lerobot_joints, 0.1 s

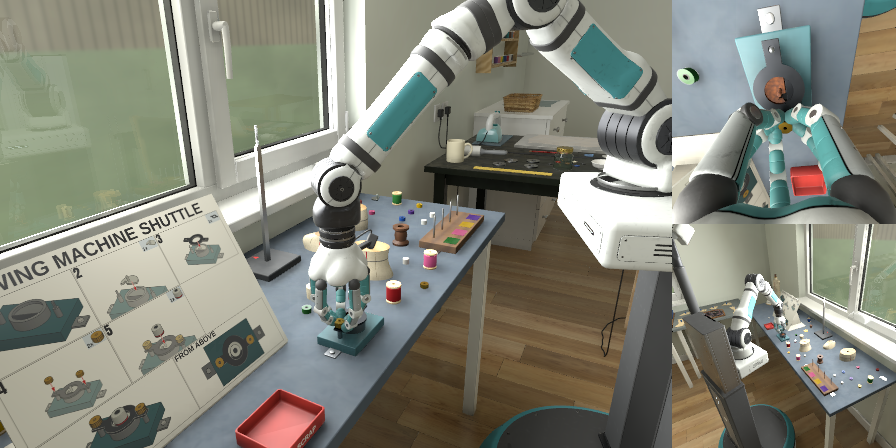R joints -26 44 93 0 43 -73, 583 252 52, 0 0 -100, -15 99 0, 11, tips 0 -11 145, 12 -2 145, 10 12 147, -13 -1 143, -9 -8 145. Torso joints 637. Base. Camera 431 965 506, 20 -92 -35, -98 -20 -3
{"j1.pos": -25.7, "j2.pos": 44.0, "j3.pos": 92.5, "j4.pos": 0.2, "j5.pos": 43.4, "j6.pos": -72.9, "grip.pos": 7, "thumb_x.pos": 0.0, "thumb_y.pos": -10.9, "thumb_z.pos": 144.7, "index_x.pos": 11.8, "index_y.pos": -1.9, "index_z.pos": 144.9, "middle_x.pos": 10.2, "middle_y.pos": 11.9, "middle_z.pos": 147.1, "ring_x.pos": -13.4, "ring_y.pos": -1.4, "ring_z.pos": 142.6, "little_x.pos": -8.9, "little_y.pos": -8.4, "little_z.pos": 144.7, "t1.pos": 637.2, "forward.pos": 0.0, "left.pos": 0.0, "turn_left.pos": 0.0}

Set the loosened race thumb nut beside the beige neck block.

{"j1.pos": -26.0, "j2.pos": 44.1, "j3.pos": 92.0, "j4.pos": 0.4, "j5.pos": 43.9, "j6.pos": -99.0, "grip.pos": 0, "thumb_x.pos": 0.0, "thumb_y.pos": -5.1, "thumb_z.pos": 141.5, "index_x.pos": -0.6, "index_y.pos": -5.6, "index_z.pos": 139.0, "middle_x.pos": 3.6, "middle_y.pos": -1.4, "middle_z.pos": 139.3, "ring_x.pos": 2.6, "ring_y.pos": 6.8, "ring_z.pos": 140.9, "little_x.pos": -1.7, "little_y.pos": -0.6, "little_z.pos": 139.6, "t1.pos": 637.3, "forward.pos": -0.1, "left.pos": 0.2, "turn_left.pos": 0.0}
